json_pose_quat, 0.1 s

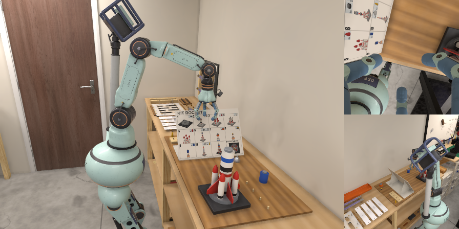R 414 -134 1176, 1 0 -100, -25 -97 -1, 66, tips 0 -40 146, 36 21 147, -35 21 146. Base. Camera -30 -1201 1595, 22 91 -34, 97 -23 2
{"arm": {"position": [0.414, -0.134, 1.176], "rotation": [0.002, -0.992, 0.126, -0.004], "gripper": 0.066, "thumb": [0.000, -0.040, 0.146], "index": [0.036, 0.021, 0.147], "middle": [-0.035, 0.021, 0.146]}, "base": [0.000, 0.000, 0.000]}

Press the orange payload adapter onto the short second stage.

{"arm": {"position": [0.414, -0.135, 1.176], "rotation": [0.003, -0.992, 0.126, -0.004], "index": [0.037, 0.021, 0.147], "middle": [-0.036, 0.021, 0.146]}, "base": [0.000, 0.024, 0.000]}
